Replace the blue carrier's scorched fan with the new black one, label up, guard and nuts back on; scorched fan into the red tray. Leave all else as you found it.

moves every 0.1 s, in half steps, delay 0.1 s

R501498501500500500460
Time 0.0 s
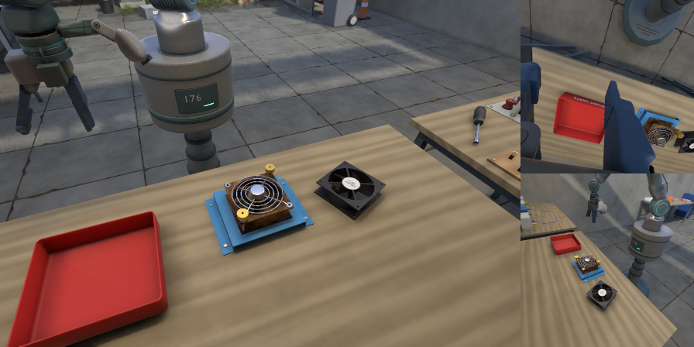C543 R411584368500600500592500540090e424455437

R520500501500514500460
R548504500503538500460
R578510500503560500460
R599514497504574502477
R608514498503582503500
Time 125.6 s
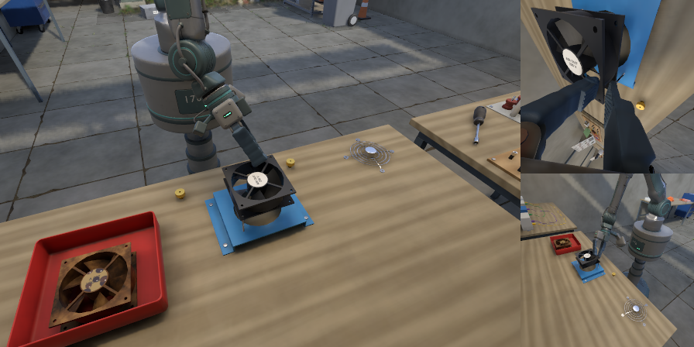C543 R503605365555576466491546588013e456468423

hold
R497500500
hold
hold
R495498507500494521521
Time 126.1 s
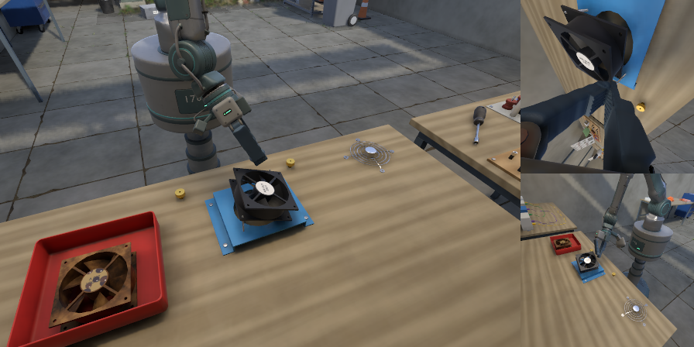C543 R503605365555575464491549587000e456468423

R491498508500490543500
R490496509501498550500
R488496508501510547500
R488496508500518545500
R487494506496520547500
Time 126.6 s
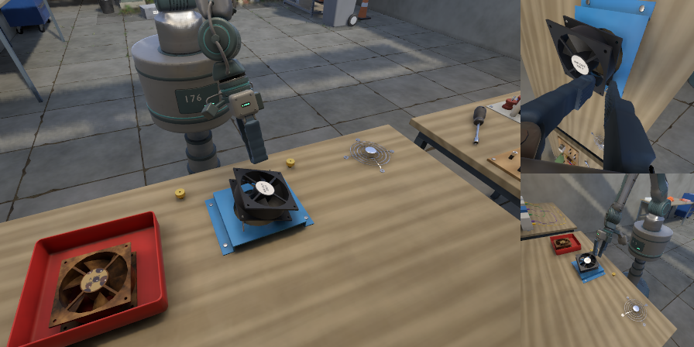C543 R501604367525590465475541588021e463464431

R484494509493516546500
R485496508489512547500
R486498505483502553500
R489500499478494560500
R489502497474488561500
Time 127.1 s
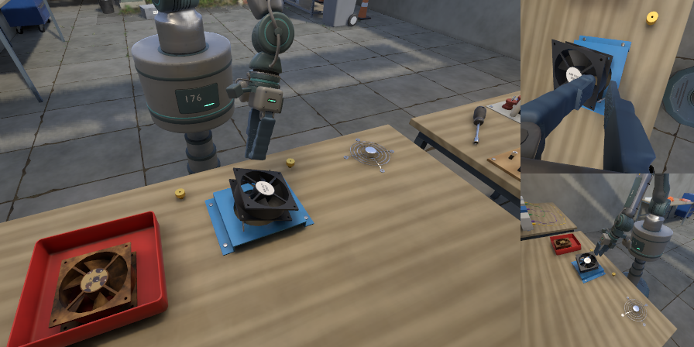C543 R497604368480587454465537586021e477466436

R491502492470486559500
R493500493469486552500
R495498494472488541500
R496498498482492524500
hold
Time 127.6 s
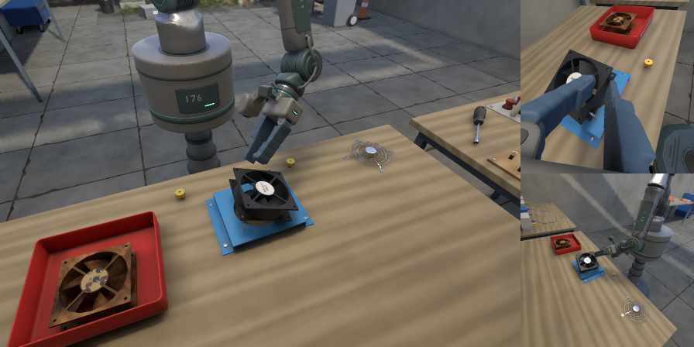C543 R496604366453556432440536571021e496480436

R496498501
hold
hold
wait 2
R496498501
hold
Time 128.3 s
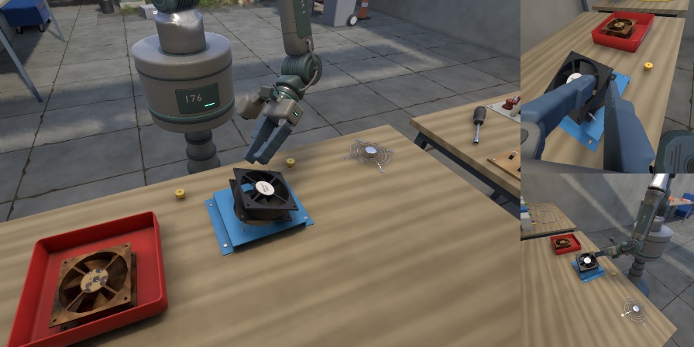C543 R496604366452554431439536570021e498482436

hold
hold
R491508492
R485518484
R483520481
R484516482
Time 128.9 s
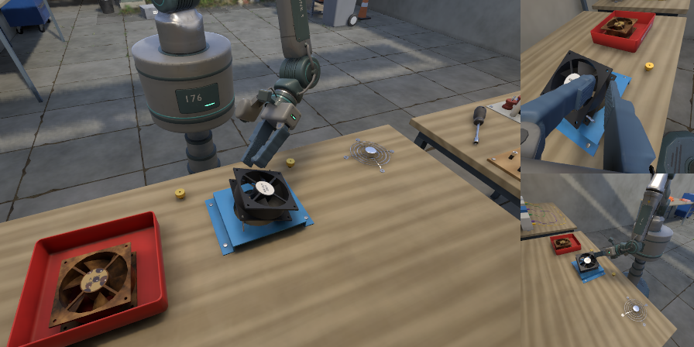C543 R494606364452554431439536571021e498484434

R487512485
R488510487
R491504492
hold
hold
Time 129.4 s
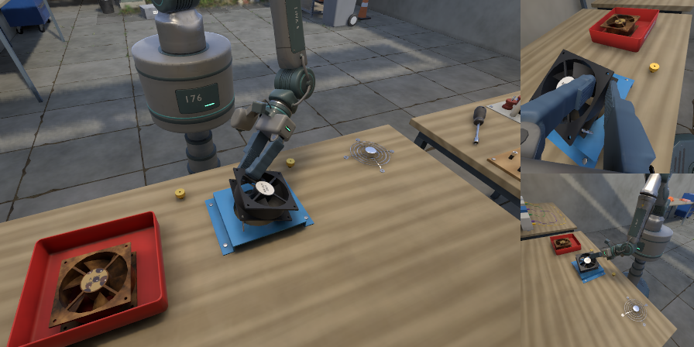C543 R492610360452554431439536571021e497487430

hold
R500498500500500500479
hold
R500496500
hold
hold
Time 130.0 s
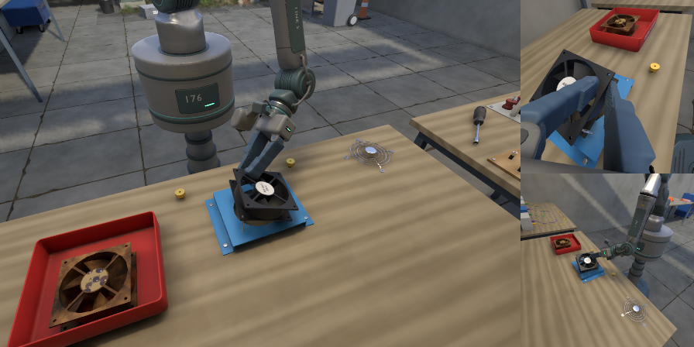C543 R492610360452554431439535571015e497488430

R497496500499500499500
R497494500500500494500
R499492499503500489500
R499490499505500485500
R499488499507500481500
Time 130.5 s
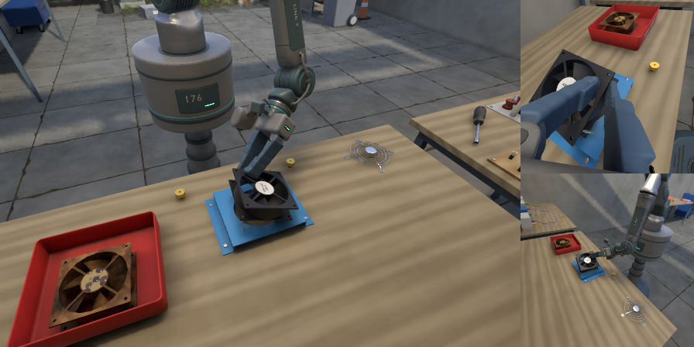C543 R492610360453558433441536572015e495486430

R497488500507500478500
R496486498507500475500
R496486498507502475500
R496486498507502475500
R496486498506502476500
